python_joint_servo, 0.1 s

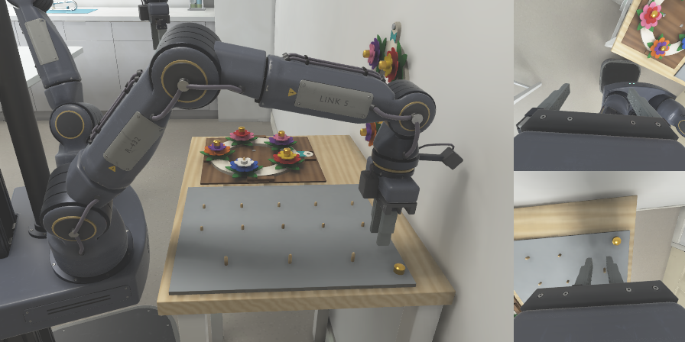R joints 11 33 -12 61 -12 79 -1, 534 -431 62, 0 0 -100, -31 -95 0, 26. L joints -17 -11 -2 91 -20 104 10, 299 277 252, 0 0 -100, 0 -100 0, 110. Torso joints 401. Base. Camera 127 -875 473, 33 82 -47, 93 -37 1
right.servo_j([0.192, 0.583, -0.211, 1.064, -0.210, 1.383, -0.017])
right.gripper.move(0.026)
left.servo_j([-0.291, -0.186, -0.035, 1.581, -0.356, 1.822, 0.181])
left.gripper.move(0.110)
torso.move(0.401)
base.move(0.000, 0.000, 0.000)

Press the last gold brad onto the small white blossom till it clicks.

right.servo_j([0.267, 0.659, -0.210, 0.915, -0.189, 1.431, -0.094])
